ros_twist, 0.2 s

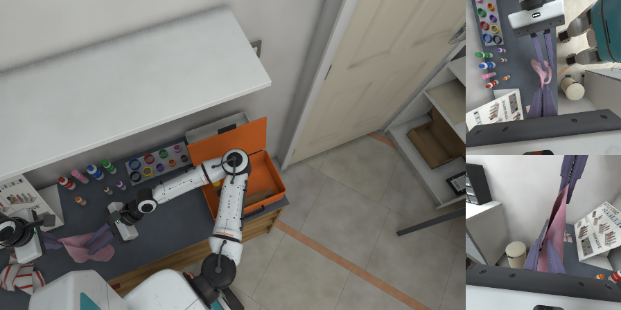R 386 33 248, 11 90 -43, 99 -13 -1, 18. L 420 74 357, 0 0 -100, -97 23 0, 2. Base. Camera -14 -242 1281, 31 -26 -91, -65 -76 -1

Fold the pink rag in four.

right_twist: {linear: {x: -0.007, y: -0.001, z: -0.083}, angular: {x: 0.00, y: 0.00, z: 0.07}}
right_gripper: {position: 0.018}
left_twist: {linear: {x: 0.000, y: 0.000, z: 0.000}, angular: {x: 0.00, y: 0.00, z: 0.00}}
left_gripper: {position: 0.003}
cmd_vel: {linear: {x: 0.000, y: 0.000}, angular: {z: 0.00}}
